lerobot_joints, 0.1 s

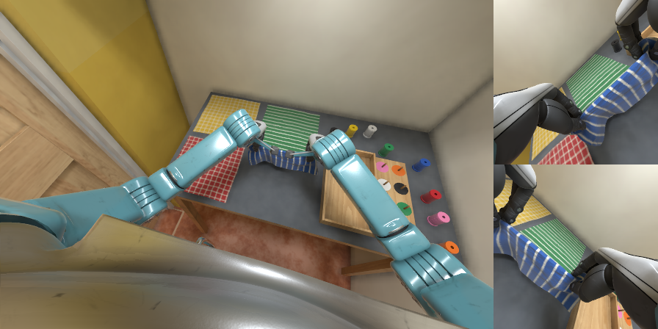R joints 33 13 -46 95 3 -80 48, 505 -78 899, 0 0 -100, 100 -2 0, 0, tips 13 47 120, 22 55 125, 4 57 124. L joints 29 12 -38 96 2 -78 39, 509 97 900, 0 0 -100, -100 2 0, 0, tips 15 -39 125, 22 -51 126, 6 -51 126. Torso joints 396. Base. Camera 107 19 1437, 51 15 -85, 27 -96 0
{"right_j1.pos": 33.0, "right_j2.pos": 12.8, "right_j3.pos": -46.3, "right_j4.pos": 94.7, "right_j5.pos": 2.5, "right_j6.pos": -80.5, "right_j7.pos": 48.2, "right_grip.pos": 0, "right_thumb_x.pos": 12.8, "right_thumb_y.pos": 47.2, "right_thumb_z.pos": 120.4, "right_index_x.pos": 21.7, "right_index_y.pos": 55.4, "right_index_z.pos": 124.8, "right_middle_x.pos": 3.9, "right_middle_y.pos": 56.7, "right_middle_z.pos": 124.4, "left_j1.pos": 28.7, "left_j2.pos": 11.9, "left_j3.pos": -38.3, "left_j4.pos": 96.1, "left_j5.pos": 2.3, "left_j6.pos": -78.5, "left_j7.pos": 38.5, "left_grip.pos": 0, "left_thumb_x.pos": 15.0, "left_thumb_y.pos": -39.4, "left_thumb_z.pos": 125.4, "left_index_x.pos": 21.9, "left_index_y.pos": -50.7, "left_index_z.pos": 125.8, "left_middle_x.pos": 6.2, "left_middle_y.pos": -51.3, "left_middle_z.pos": 126.3, "t1.pos": 395.5, "forward.pos": 0.0, "left.pos": 0.0, "turn_left.pos": 0.0}

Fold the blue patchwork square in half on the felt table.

{"right_j1.pos": 33.8, "right_j2.pos": 13.1, "right_j3.pos": -45.9, "right_j4.pos": 95.2, "right_j5.pos": 4.0, "right_j6.pos": -80.8, "right_j7.pos": 46.8, "right_grip.pos": 0, "right_thumb_x.pos": 19.3, "right_thumb_y.pos": 72.0, "right_thumb_z.pos": 106.4, "right_index_x.pos": 19.5, "right_index_y.pos": 33.4, "right_index_z.pos": 113.6, "right_middle_x.pos": 4.7, "right_middle_y.pos": 46.3, "right_middle_z.pos": 119.6, "left_j1.pos": 30.1, "left_j2.pos": 12.4, "left_j3.pos": -39.7, "left_j4.pos": 96.8, "left_j5.pos": 2.6, "left_j6.pos": -80.3, "left_j7.pos": 40.7, "left_grip.pos": 0, "left_thumb_x.pos": 20.2, "left_thumb_y.pos": -79.7, "left_thumb_z.pos": 103.1, "left_index_x.pos": 17.6, "left_index_y.pos": -23.6, "left_index_z.pos": 110.7, "left_middle_x.pos": 4.7, "left_middle_y.pos": -36.1, "left_middle_z.pos": 117.7, "t1.pos": 395.5, "forward.pos": -0.1, "left.pos": -0.2, "turn_left.pos": 0.0}
